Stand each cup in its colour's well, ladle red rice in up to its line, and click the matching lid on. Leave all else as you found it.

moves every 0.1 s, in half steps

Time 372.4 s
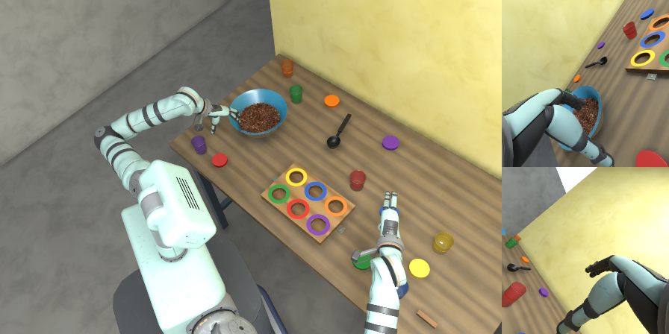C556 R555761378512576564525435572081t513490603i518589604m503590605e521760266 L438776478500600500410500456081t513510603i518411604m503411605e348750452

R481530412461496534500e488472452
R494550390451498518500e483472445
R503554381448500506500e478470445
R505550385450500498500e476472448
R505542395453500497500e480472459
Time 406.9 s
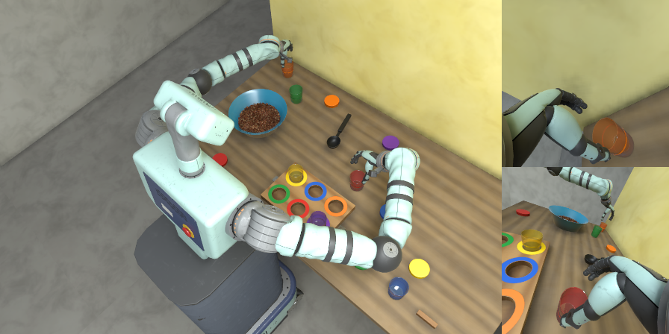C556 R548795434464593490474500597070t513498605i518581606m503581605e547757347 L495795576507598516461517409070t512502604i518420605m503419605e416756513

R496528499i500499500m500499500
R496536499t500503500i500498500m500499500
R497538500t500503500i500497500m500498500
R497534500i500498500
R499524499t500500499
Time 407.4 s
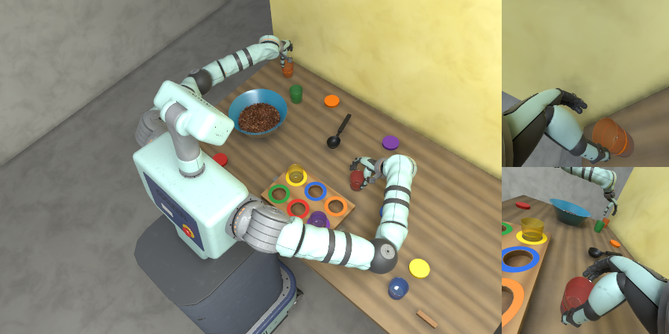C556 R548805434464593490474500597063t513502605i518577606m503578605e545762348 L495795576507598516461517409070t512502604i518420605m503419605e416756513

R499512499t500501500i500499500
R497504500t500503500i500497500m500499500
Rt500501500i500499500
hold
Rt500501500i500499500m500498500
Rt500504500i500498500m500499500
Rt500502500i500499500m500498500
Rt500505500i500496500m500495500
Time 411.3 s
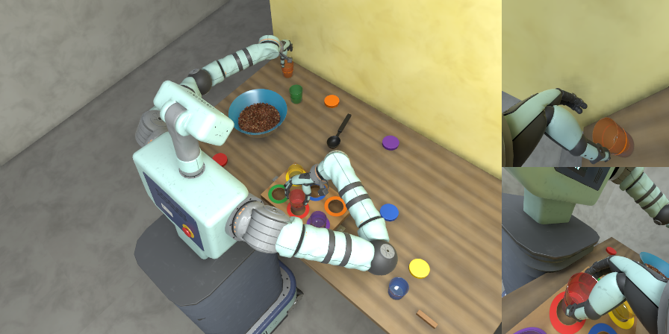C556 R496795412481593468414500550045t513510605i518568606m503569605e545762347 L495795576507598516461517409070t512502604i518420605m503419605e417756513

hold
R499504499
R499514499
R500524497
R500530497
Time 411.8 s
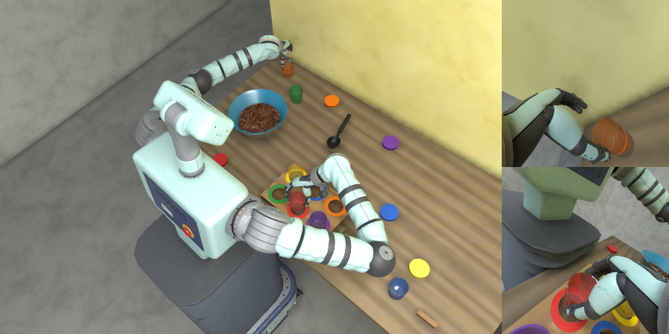C556 R496799412481593468414500550045t513510605i518568606m503569605e545764346 L495795576507598516461517409070t512502604i518420605m503419605e417756513

R499530499
R499526499
R499520499
R499512499t501503500
Rt500501500i500499500m500499500
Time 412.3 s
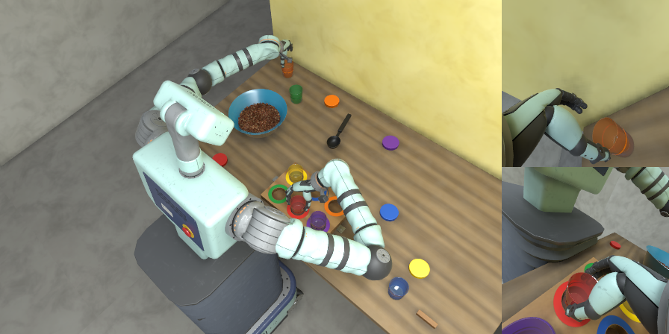C556 R496805412481593468414500550046t513510605i518568606m503569605e543768346 L495795576507598516461517409070t512502604i518420605m503419605e417756513

Rt500499500i500501500m500501500
R499498499t500499500i500502500m500502500
Rt500498500i500502500m500503500
Rt500497500i500503500m500503500
Rt500494500i500506500m500506500
Rt500493500i500508500m500507500
hold
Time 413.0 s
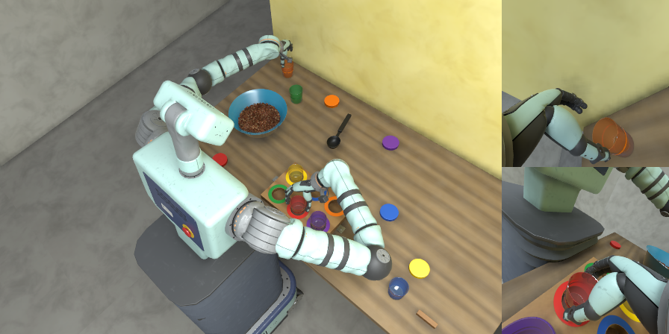C556 R496805412481593468414500550059t513504605i518575606m503575605e543768346 L495795576507598516461517409070t512502604i518420605m503419605e417756512

hold
R499496499
R499490499
R499482499t500497500i500502500m500503500
R499474499
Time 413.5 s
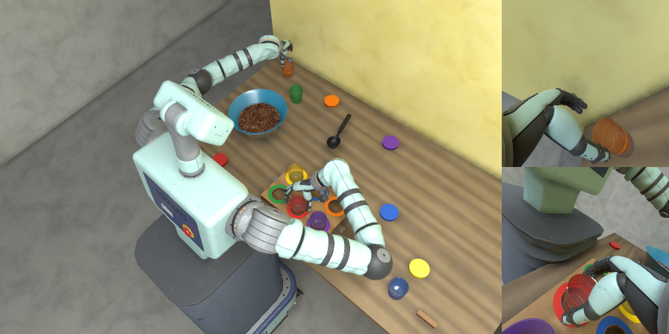C556 R496804412481593468414500550066t513500605i518579606m503579605e543767346 L495795576507598516461517409070t512502604i518420605m503419605e417756513

R501466496i500502500m500502500
R513456484503502497500
R525450469506506494500
R542462449508514489500
R557480432511518486500e477442393
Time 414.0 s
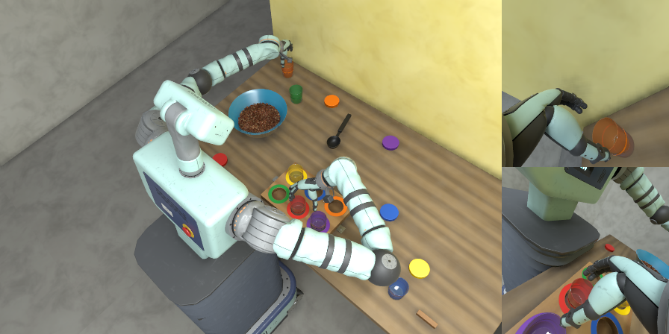C556 R502794405484595473417502555070t513498605i518581606m503581605e544756335 L495795576507599516461517409070t512502604i518420605m503419605e417756513

R565490424514520483500e460432381
R568496421513522482500e449414384
R559498432511520483500e450404414
R549498445510516484500e453412439 Le506502497
R544498450510514487500e450464445 Le507502499
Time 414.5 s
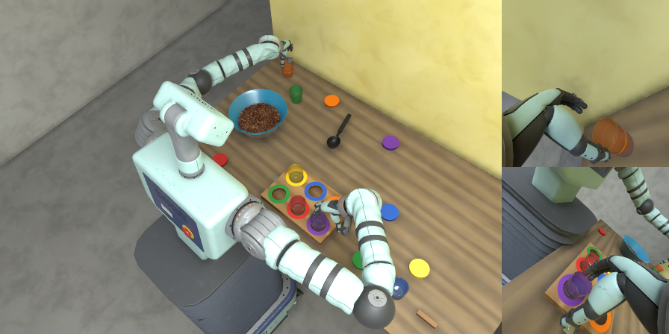C556 R519793387496599487429506570070t513498605i518581606m503581605e532733308 L495794576507598516461517409070t512502604i518420605m503419605e417756512

R551498441511516486500e432534429 Le504500499
R564498425513520482500e414568419
R571498415513524479500e408562431
R571498415513524479500
R569500419513524479500
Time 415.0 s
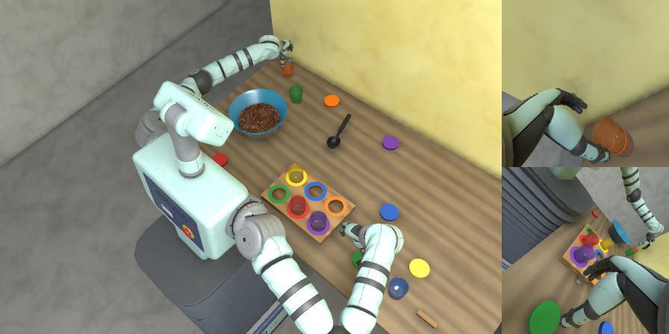C556 R537792369511599500444506583070t513498605i518581606m503581605e509745290 L495794576507598516461517409070t512502604i518420605m503419605e417756512

R568500421514524480500
R568500421514524480500
R568502421514524480500
R564504425513522482500
R555506434511520483500
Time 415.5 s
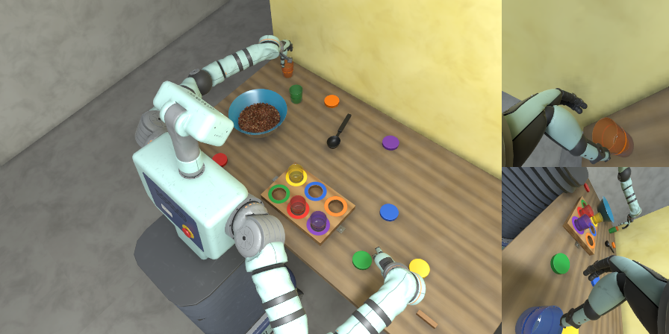C556 R557793348529595509464502593070t513498605i518581606m503581605e494757286 L495795576507598516461517409070t512502604i518420605m503419605e417756512

R540510452507514487500
R523510472504508493500
R508506489
R500502497500502500500
R497498500500502500500
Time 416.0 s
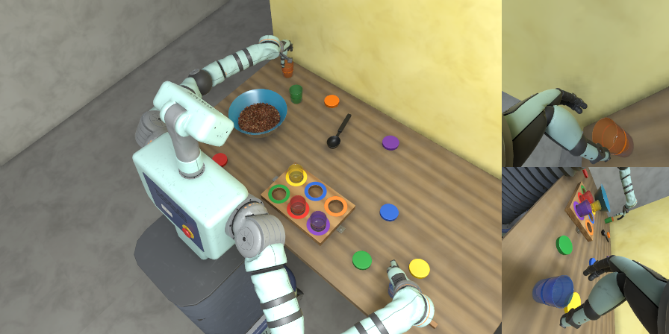C556 R564795340536593511471500596070t513498605i518581606m503581605e491761287 L495795576507598516461517409070t512502604i518420605m503419605e417756512

hold
R497498500
R497506500
R496514501i500499500m500498500
R496524501t500503500i500496500m500496500
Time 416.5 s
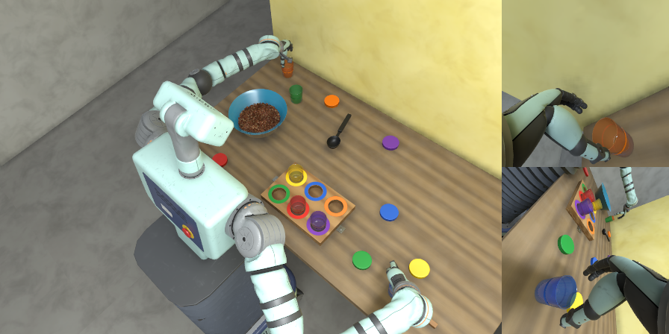C556 R564797341536593511471500596069t513498605i518580606m503580605e491763287 L495795576507598516461517409070t512502604i518420605m503419605e417756512

R496534501
R497536500
R497534500
R497524500t500502500i500498500m500498500
R497514500t500499500i500501500m500500499
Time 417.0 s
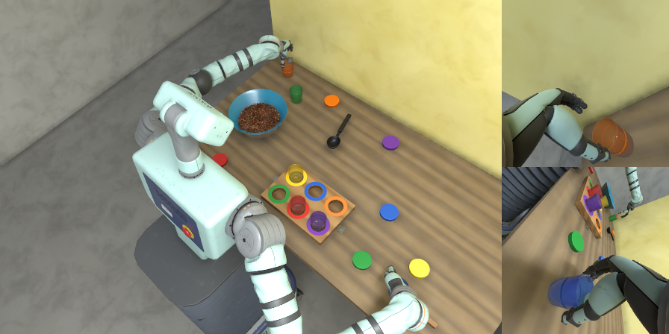C556 R564807341536593511471500596062t513502605i518576606m503576605e490768289 L495795576507598516461517409070t512502604i518420605m503419605e417756512

R497506500t500502500i500498500m500499500
Rt500499500i500501500m500501500
Rt500501500i500499500m500499500
Rt500502500i500498500m500498500
Ri500499499m500499500
Ri500499500m500499500
Rt500499499
Rt499500500i500497500m500499500
Rt500502500i500496500m500498500
Rt500504500m500496500
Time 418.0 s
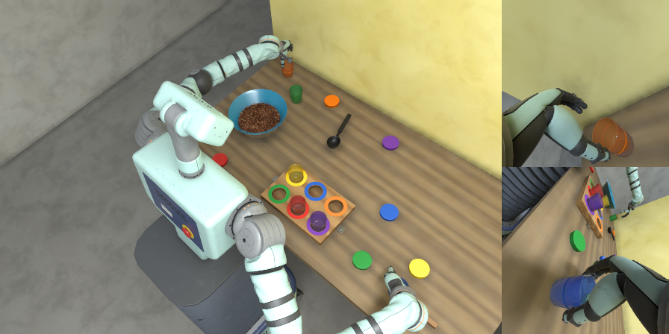C556 R564807341536593511471500596057t513504605i518572605m503574605e489769289 L495795576507598516461517409070t512502604i518420605m503419605e417756512

Ri500495500m500495500
Rt500504500i500495500m500495500
Rt500504500i500495500m500495500
Rt500504500i500495500m500495500
Rt500499500i500501500m500495500
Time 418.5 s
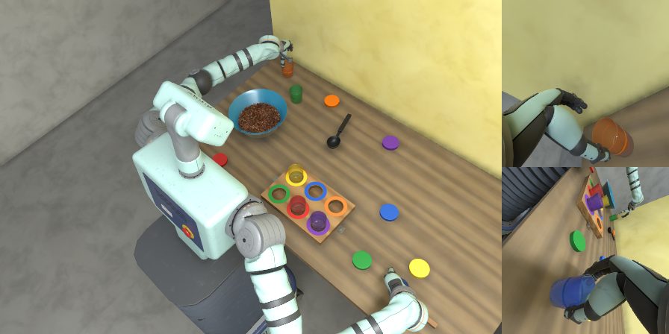C556 R564807341536593511471500596047t513507605i518567605m503567605e489769289 L495795576507598516461517409070t512502604i518420605m503419605e417756512

Rt500501500i500499500m500501500
Rt500505500i500498500m500501500
R497494500i500497500
R496482501m500499500
R494466506i500496500m500498500
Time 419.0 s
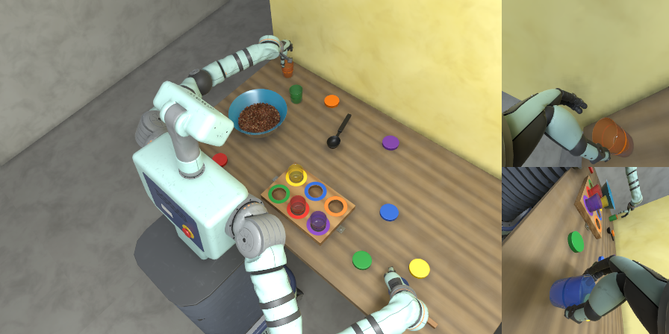C556 R563805341536593511471500596047t513508605i518567606m503567605e489768289 L495795576507598516461517409070t512502604i518420605m503419605e417756512

R493440510
R489416514
R482416524500494500500
R476428535500488500500
R467452550500480500500
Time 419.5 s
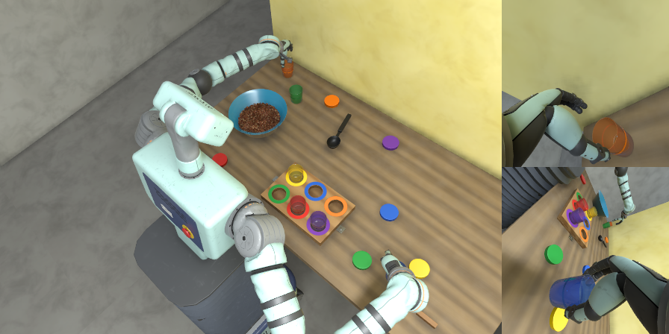C556 R559786348535593512466501594046t513508605i518567606m503567605e492757285 L495795576507598516461517409070t512502604i518420605m503419605e417756512

R460476562500472500500
R456490572503466500500
R453496575503464500500
R453496575500464500500
R453496575500462500500
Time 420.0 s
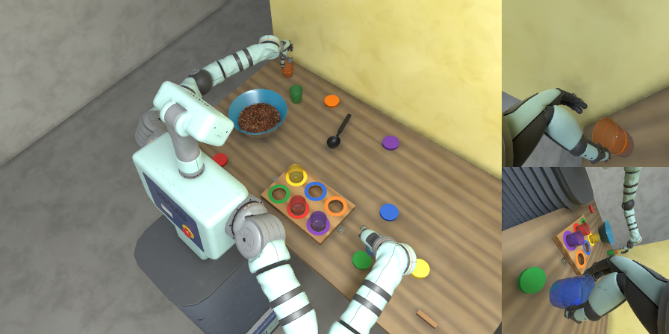C556 R547785368530593523438501578046t513508605i518567606m503567605e502754288 L495795576507598516461517409070t512502604i518420605m503419605e417756512

R452496576501462501500
R452496576501464501500
R453496575503464500500e565494542
R453498575503462500500e569492549
R452498576501462499500e574486557
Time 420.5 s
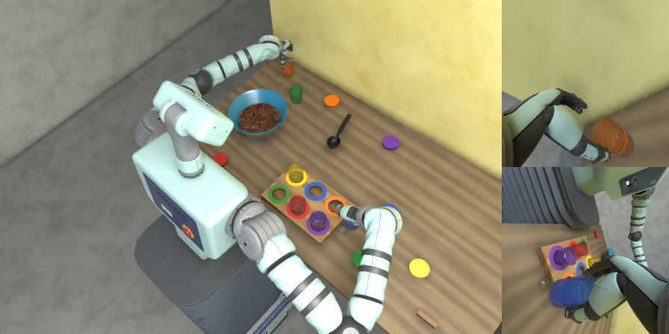C556 R534785390519593532414500552046t513508605i518567606m503567605e519751298 L495795576506598516461517409070t512502604i518420605m503419605e417756512

R452496576500464500500e575484564
R455494576501464501500e572494572
R455496576503464500500e566514583
R453496578503464500500
R453496578503462500500
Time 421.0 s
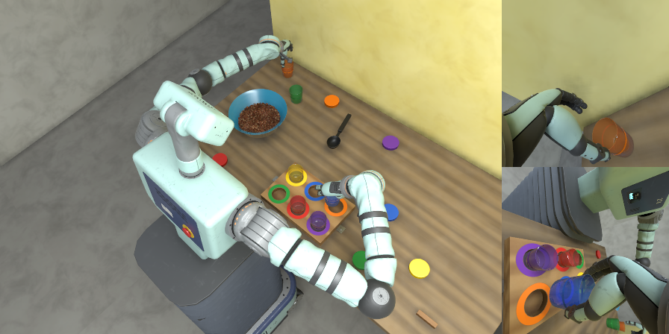C556 R522785411508593536402500520046t513508605i518567606m503567605e537752318 L495795576507598516461517410070t512502604i518420605m503419605e417756512

R455500574500464500500
R458506571500468500500
R465522558503476500500
R473538541503486500500
R482538524500494500500
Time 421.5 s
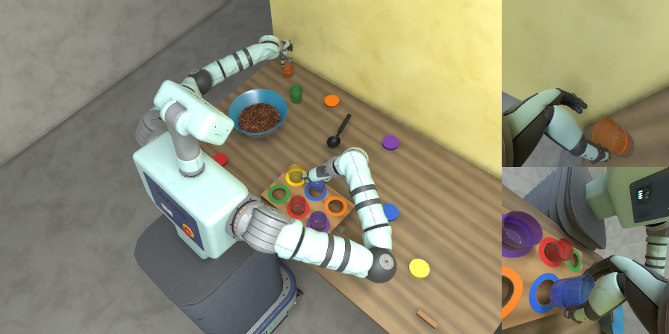C556 R512791426499593537400500497046t513508605i518567606m503567605e544763342 L495795576507599516461517409070t512502604i518420605m503419605e417756512

R490528510
R494514503
hold
R499498499
hold
hold
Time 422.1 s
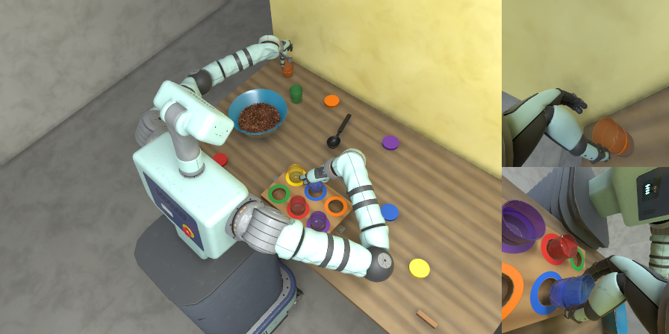C556 R512795427499593537400500497046t513508605i518567606m503567605e543766344 L495795576507598516461517409070t512502604i518420605m503419605e417756512

R499504499
R499512499
R496522499
R496530499
R497532497
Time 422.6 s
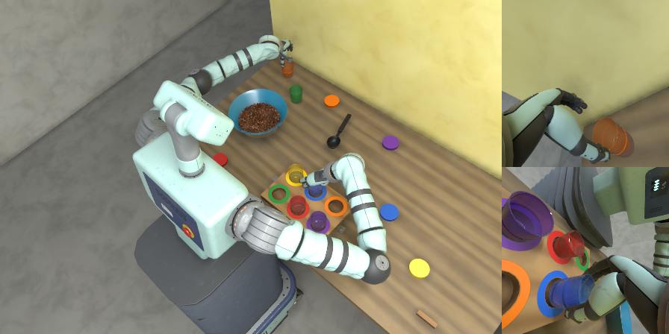C556 R511801427499593537400500497046t513508605i518567606m503567605e542769344 L495795576507598516461517409070t512502604i518420605m503419605e417756512

R499530499
R499522499
R499512499t501503500i499498500
R499504499t500501500i500499500m500499500
Rt500499500i500501500m500501500
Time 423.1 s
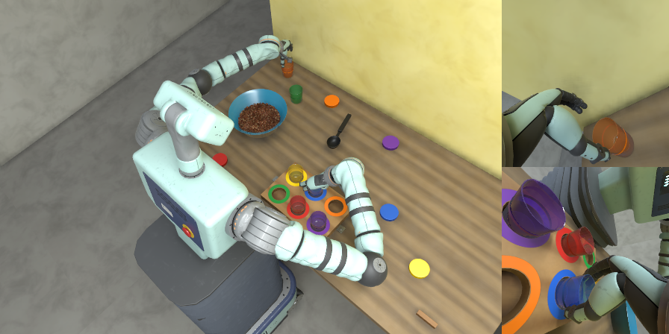C556 R511805427499593537400500497047t513507605i518567606m503567605e540772343 L495795576507598516461517409070t512502604i518420605m503419605e417756512

Rt500499500m500502500
R499498499t500498500i500502500m500503500
Rt500497500i500503500m500503500
Rt500495500i500506500m500506500
Rt500494500i500509500m500509500
Rt500496500
hold
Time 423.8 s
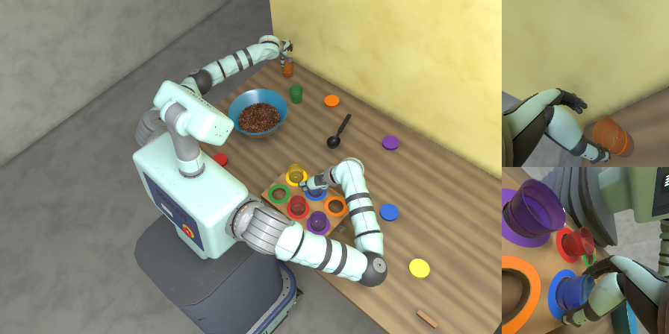C556 R511806427499593537400500497064t513500605i518577606m503577606e540772343 L495795576507598516461517409070t512502604i518420605m503419605e417756512

R499496499
R499490499
R499482499t500501500
R497474500
R499468501m500498500e506492508
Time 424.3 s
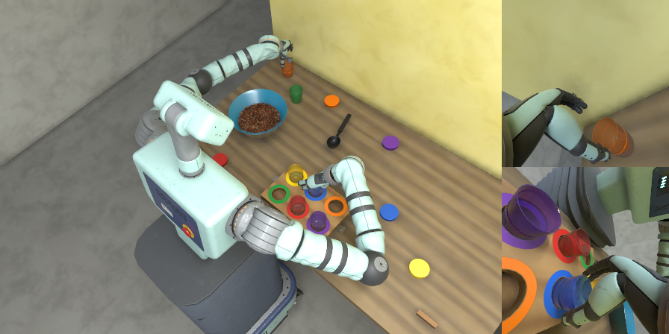C556 R511802427499593537400500497065t513500605i518578606m503578605e541770343 L495795576507598516461517409070t512502604i518420605m503419605e417756512

R504458513500502500500t500506500i500494500m500492500
R510450527499506501500t500511500i500490500m500488500
R520458551496512501500t500511500i500490500m500488500
R530474572494516500500t500510500i500491500m500495500
R535488583493520501500t500503500i500496500m500496500
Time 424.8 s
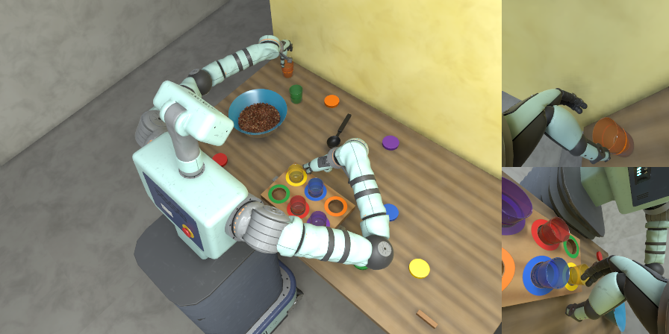C556 R516793438501594534400499505042t513512605i518567606m503565606e545765354 L495795576507598516461517409070t512502604i518420605m503419605e417756512

R538494589493524501500t500503500i500497500
R538496592493524501500i500497499
R537496591493524501500t500503499i500496499m500498499
R537496591493526501500t500501500i500500499m500500499
R538496592494526500500i500501500
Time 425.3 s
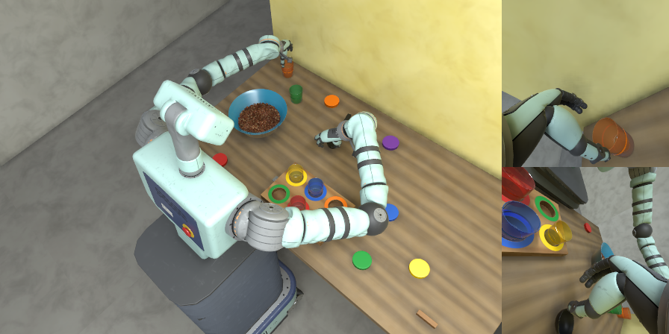C556 R527792463505597525404498527034t513516604i518562605m503563605e544762377 L495795576507598516461517409070t512502604i518420605m503419605e417756512

R540498591493524499500m500501500
R538498589492524500500
R537504585494522500500
R533514578497520500500
R524530558497514500500
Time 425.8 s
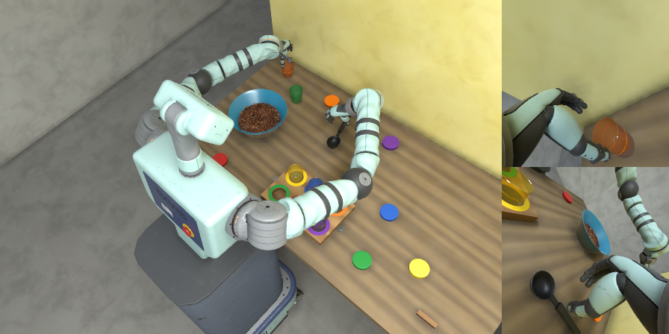C556 R538794487508598517411499546036t513515605i518563605m503564605e536755401 L495795576507598516461517409070t512502604i518420605m503419605e416756512

R517544537499508499500
R511542520500504497500
R504532507
R500516500
hold
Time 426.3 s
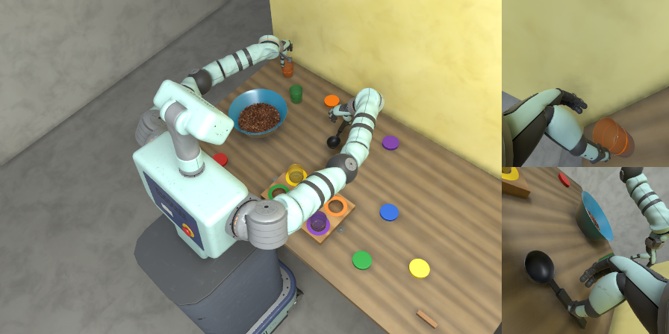C556 R541803493508598516413500549036t513515605i518563605m503564605e529755411 L495795576507599516461517409070t512502604i518420605m503419605e416756512

hold
hold
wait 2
R499496493
hold
hold
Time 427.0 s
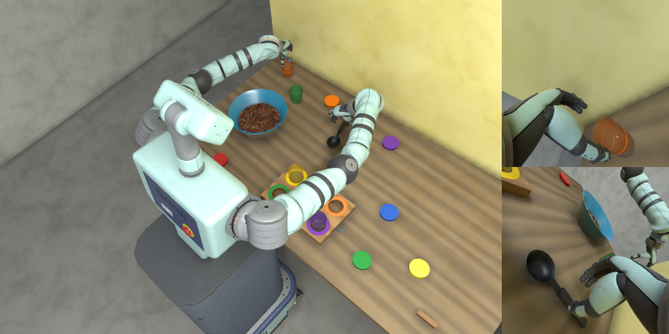C556 R541804493509598516413500549036t513515605i518563605m503564605e529755411 L495795576507599516461517409070t512502604i518420605m503419605e416756512

hold
R499482493
R500464489
R504446479500504500500
R508434466500508500500
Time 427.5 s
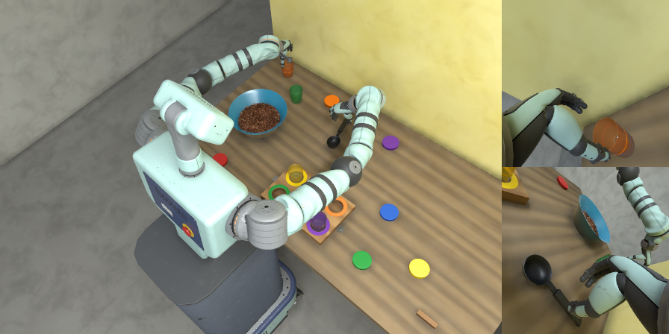C556 R541797491509598516414500551036t513515605i518563605m503564605e533754407 L495795576507599516461517409070t512502604i518420605m503419605e416756512

R517440449500514503500
R523456432499522504500
R527470419497528506500
R528478412496532507500
R530480411496534507500
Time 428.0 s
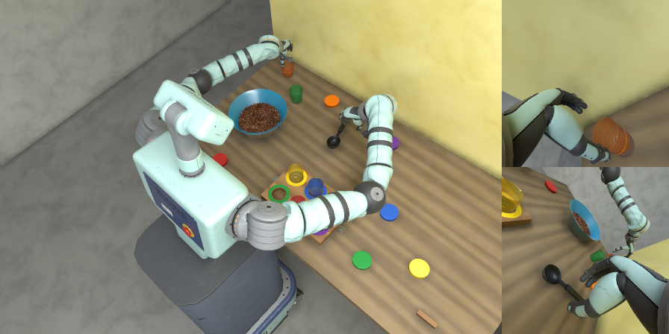C556 R548786473509599512427499568036t513515605i518563605m503564605e545755384 L495795576507599516461517409070t512502604i518420605m503419605e416756512

R531480409496532507500
R531480409496532507500
R533482411497534506500
R531482412497534506500
R531480412496534507500
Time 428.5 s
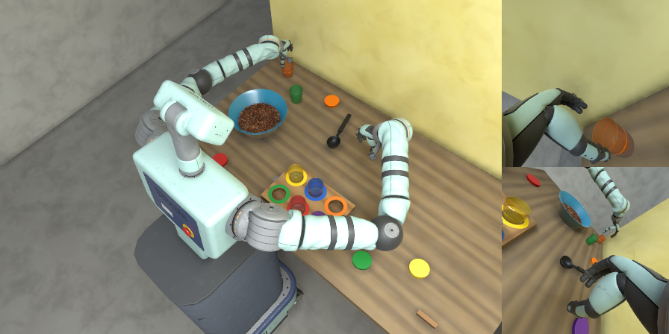C556 R556781449507599507452497588036t513515605i518563605m503564605e550752357 L495795576507599516461517409070t512502604i518420605m503419605e416756512

R530480411496532507500
R530480411497532506500
R531480412497534506500
R530480414496534507500
R528480418494530506500
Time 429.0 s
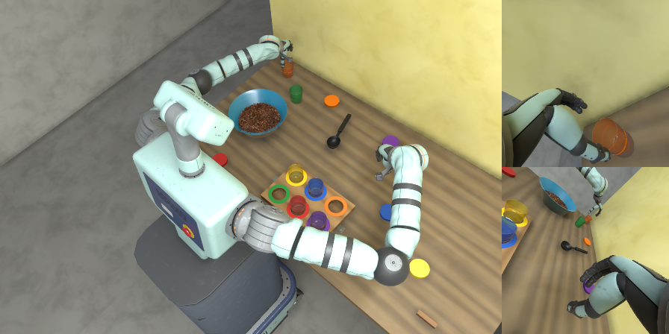C556 R565777424503600503483498598036t513515605i518563605m503564605e546742332 L495795576507598516461517409070t512502604i518420605m503419605e417756512

R525482424496528504500e477448443
R518486442499522504500
R511488463499514501500
R504492482
R500496494499502501500
